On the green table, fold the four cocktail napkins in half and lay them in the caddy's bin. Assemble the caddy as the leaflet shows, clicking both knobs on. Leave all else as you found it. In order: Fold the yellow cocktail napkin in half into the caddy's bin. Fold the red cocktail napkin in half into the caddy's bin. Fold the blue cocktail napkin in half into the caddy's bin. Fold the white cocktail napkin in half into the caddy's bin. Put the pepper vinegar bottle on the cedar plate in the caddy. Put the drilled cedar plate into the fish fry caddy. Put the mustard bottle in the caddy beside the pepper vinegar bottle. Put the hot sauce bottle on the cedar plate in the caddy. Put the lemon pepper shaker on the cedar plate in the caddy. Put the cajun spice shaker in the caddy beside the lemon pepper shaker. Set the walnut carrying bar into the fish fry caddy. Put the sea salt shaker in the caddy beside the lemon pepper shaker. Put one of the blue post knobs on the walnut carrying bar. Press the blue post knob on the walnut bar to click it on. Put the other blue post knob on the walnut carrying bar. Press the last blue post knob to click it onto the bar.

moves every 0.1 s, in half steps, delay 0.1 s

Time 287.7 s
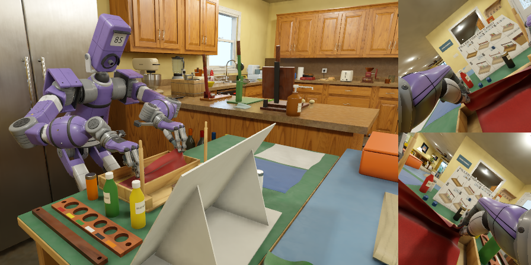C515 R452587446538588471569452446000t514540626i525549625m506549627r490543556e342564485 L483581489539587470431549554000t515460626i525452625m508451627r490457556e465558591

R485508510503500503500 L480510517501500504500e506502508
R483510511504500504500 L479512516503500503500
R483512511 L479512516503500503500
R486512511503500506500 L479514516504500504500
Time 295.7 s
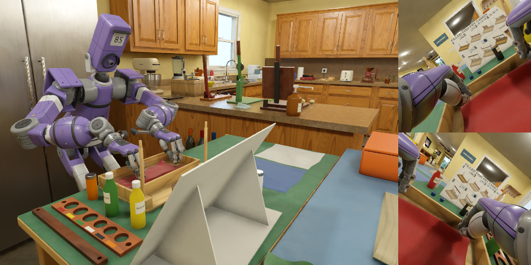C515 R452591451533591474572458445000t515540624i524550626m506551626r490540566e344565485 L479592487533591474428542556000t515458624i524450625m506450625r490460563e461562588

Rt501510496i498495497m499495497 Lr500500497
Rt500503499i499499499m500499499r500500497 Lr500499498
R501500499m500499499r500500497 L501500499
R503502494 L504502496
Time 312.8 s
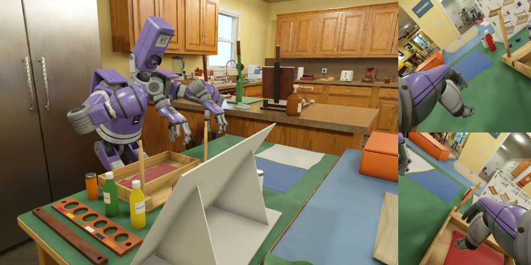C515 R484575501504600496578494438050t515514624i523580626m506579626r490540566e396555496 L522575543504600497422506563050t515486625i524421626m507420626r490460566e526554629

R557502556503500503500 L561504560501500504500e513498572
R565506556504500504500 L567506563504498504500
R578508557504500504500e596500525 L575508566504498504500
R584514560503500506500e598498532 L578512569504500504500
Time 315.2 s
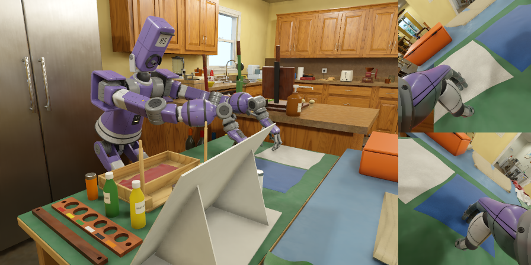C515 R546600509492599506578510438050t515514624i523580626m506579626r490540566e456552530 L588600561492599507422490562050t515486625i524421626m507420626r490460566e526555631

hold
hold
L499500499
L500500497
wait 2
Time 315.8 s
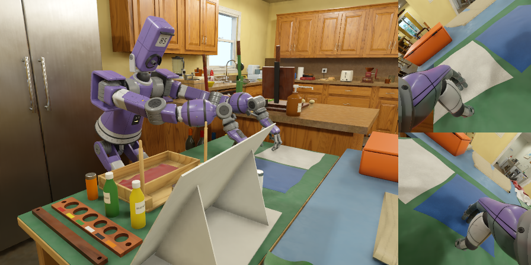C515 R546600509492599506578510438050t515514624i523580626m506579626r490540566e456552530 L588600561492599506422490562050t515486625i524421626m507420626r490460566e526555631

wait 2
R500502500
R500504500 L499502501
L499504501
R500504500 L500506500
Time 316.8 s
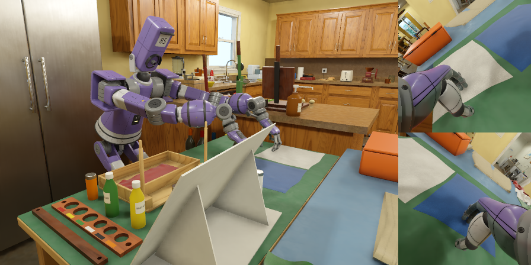C515 R546601509492600506578510438050t515514624i523580626m506579626r490540566e456552530 L588601561492599506422490562050t515486625i524421626m507420625r490460566e526555631

R500506500m501501499 L500506500
R499504501 L499506501
R494504506 L494504506
R487504510i501499500 L487504510
R482504516 L479504516
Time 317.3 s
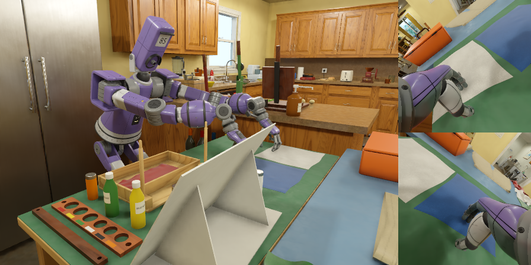C515 R546601509493600506578509438052t515514624i523582626m507580625r490540566e454554528 L587601561492600506422490562051t515486625i524419626m507420625r490460566e526556633

R476504519m499499501 L475504520
R472504523i500495500 L473504521
R470502524 L472504523i500504500
R469502526m500499500 L468502524i500504499
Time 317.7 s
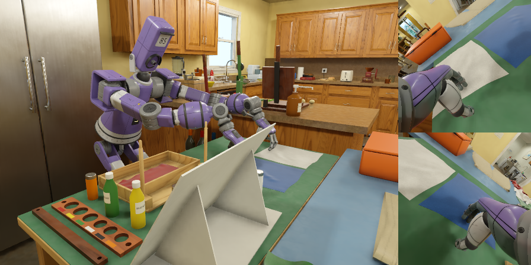C515 R541601513493600506578509438051t515514624i524579626m506581626r490540566e449558523 L583601565493600506422491562051t515486625i524418626m507420625r490460566e527558641

R468502527i499500500 L465502527i500505499
R466502529i500501500 L465502527
R465502527m500497499 L465502527i500500501
R468502527i500501500 L466502526i500498501m499502500
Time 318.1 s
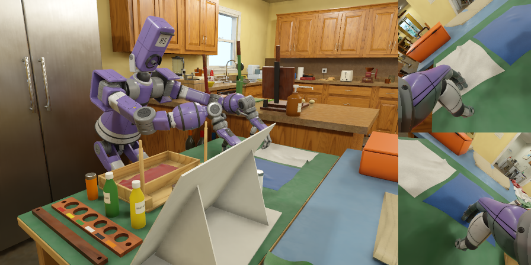C515 R535601519493600506578509438051t515514624i524578626m506581626r490540566e444562519 L576601570493600506422491562049t515486625i524423625m507419625r490460566e526560650

R468500527 L466502526m499503500
R468500527 L466502526
R468500527m500501501 L466500526
R469500526 L468500524m500503500
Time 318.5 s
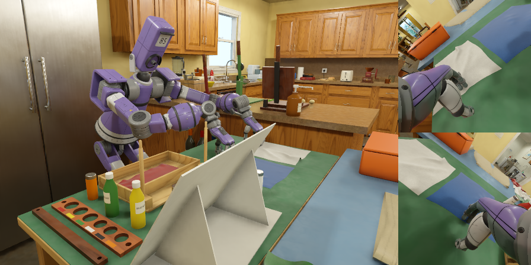C515 R528601524493600506578509438050t515514624i524580626m506578625r490540566e439565517 L569601575493600506422490562050t515486625i524420626m506420626r490460566e525561658

R472500523 L470500521
R475502520 L473500519m501500500
R476504519 L476500519m500499500
R479504516 L479500516
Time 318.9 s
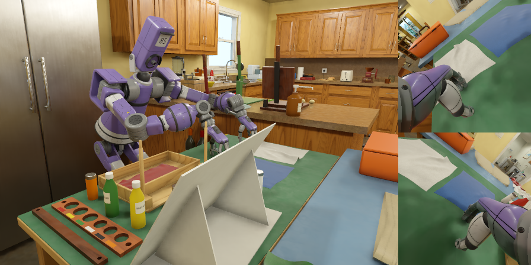C515 R522601529493600506578509438051t515514624i524579626m506580626r490540566e436567516 L563601580492599506422490562049t515486625i524420626m506422626r490460566e524561664

R483506514 L483502511m500499500
L490502507
R496504504m500498499 L497502503
Rm500497499
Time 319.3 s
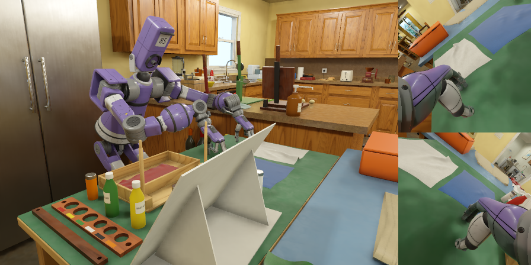C515 R520601531493600506578509438051t515514624i524579626m506582626r490540566e435568515 L560601582492600506422490562050t515486625i524420626m506421626r490460566e523561666

Rm500496500
R500502500t500497500i500503500m500502500 L500500500t500503500i500498500m500497500
R503492500t500491500i500510500m500509501 L500488497t500508500i500492500m500492500
R506478497t500486500i500517499m500515500 L501472490500502500500t500514500i500484499m500486500
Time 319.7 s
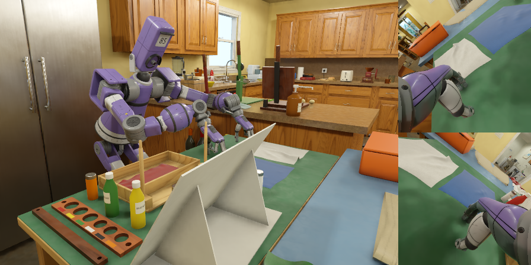C515 R519601531493600506578510438052t515513624i524581625m506580625r490540566e435568515 L560601582492599506422490562052t515487625i524419626m506419626r490460566e523561666

R508460491t500483500i500517499m500518500 L500456480499502499500t500517500i500483500m500483500
R510452487499500499500t500483499i500513500m500518500 L498450470497500497500t500518499i500484499m500482500
R513452479t500487499i500508500m500513500 L498452459t500514498i500489499m500486499
R514460469499500499500i500504500 L498462451499500499500
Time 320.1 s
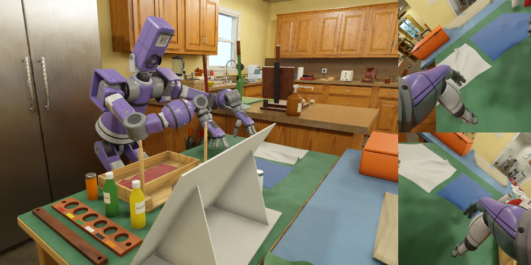C515 R521594530493600506578509438095t515492624i524602625m506602626r490540566e438564515 L560592577493600505422492562094t515508624i524398625m506399626r490460566e525559660

R512470467499500499500i500503499 L500474452
R510480473 L497484460499500499500t500501500
R506490483m500501500 L497492477
L500498492
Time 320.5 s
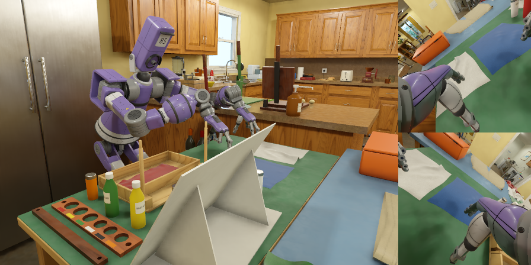C515 R523588523493600505578508438096t515488623i524606624m506606626r490540566e438560514 L559587568494600504422493562096t515513623i524394624m506393625r490460566e527558652

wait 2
R500500500
hold
B496499500
B484499500
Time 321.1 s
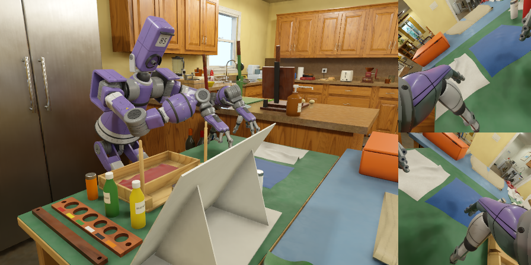C515 R523588523494600505578508438096t515488623i524606624m506606626r490540566e438560514 L559587568494600504422493562096t515513623i524394624m506393625r490460566e526558652

B467499500
B453499500
L494494506 B446499501
B449499501
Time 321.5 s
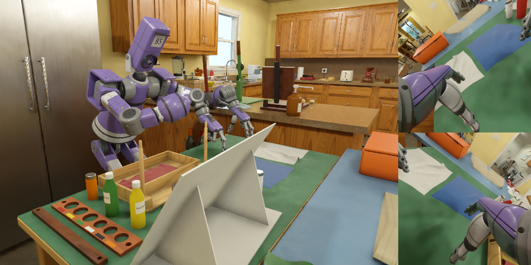C515 R512588532493600505578508438096t515488623i524606624m506606626r490540566e425560524 L548587576494600504422493562096t515512623i524394624m506393625r490460566e513558662

B459499500
B475500500
hold
hold
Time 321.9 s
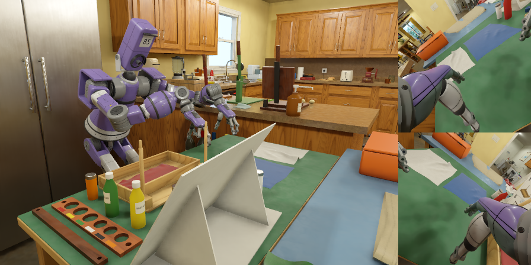C515 R500587541494600505578508438096t515488623i524606624m506606626r490540566e415560532 L536587586495600504422493562096t515512623i524394624m506393625r490460566e503558670

hold
hold
hold
hold
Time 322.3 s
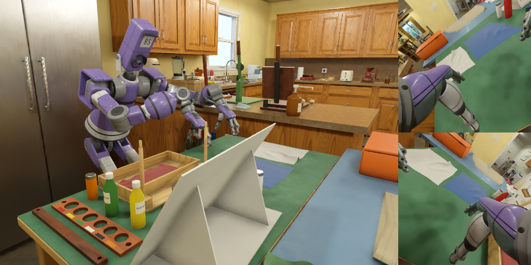C515 R501588540494600505578508438096t515488623i524606624m506606626r490540566e416560531 L537587586494600504422493562096t515512623i524394624m506393625r490460566e504558670

hold
hold
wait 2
R501500487 L500500486
R501500473 L497502472
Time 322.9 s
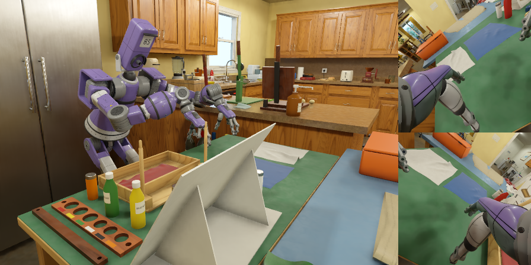C515 R501588540494600505578508438096t515488623i524606624m506606626r490540566e416560531 L537587585494600504422493562096t515512623i524394624m506393625r490460566e504558669

R501502462 L495502459
R503504455 L497504452
R507504448499500499500 L501504442
R511506441 L502508432
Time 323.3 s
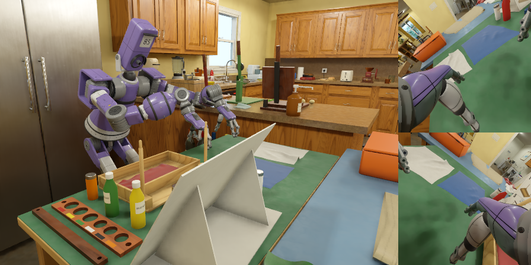C515 R502588531494600505578508438096t515488623i524606624m506606626r490540566e414559529 L536588575494600504422492562096t515512623i524394624m506393625r490460566e504559659

R518510436 L507510425
R528512432 L512512419
R536514432499500499500 L522512415500500497500
R541516430 L529518414
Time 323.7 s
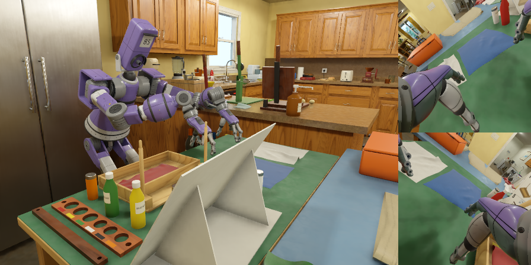C515 R507590517494600505578508438096t515488623i524606624m506606626r490540566e417557531 L539590559494600505422492562096t515512623i524394624m506393625r490460566e501557642

R539520435497500497500 L529520419
R532524447 L526522433497500497500
R524526464 L519524455
R517528480 L515528473
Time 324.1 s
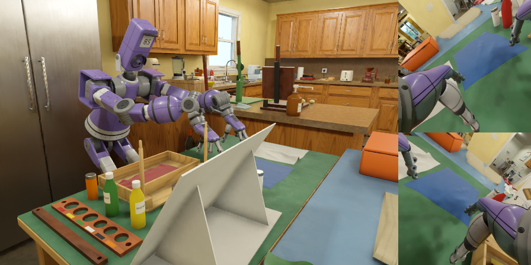C515 R513595506494600504578507438096t515488623i524606624m506606626r490540566e424553536 L544595545494600505422493563096t515512623i524394624m506393625r490460566e495553626

R511530491 L513532487
R507530496 L508532494
R503520497 L506522497
hold
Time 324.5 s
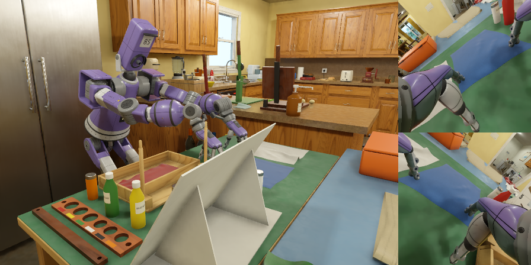C515 R515601505495600504578507438096t515488623i524606624m506606626r490540566e426554538 L546601543495600504422493562096t515512623i524394624m506393625r490460566e493554622

hold
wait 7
R500502500 L500502500
R500504500 L499504501
R500506500 L499506501
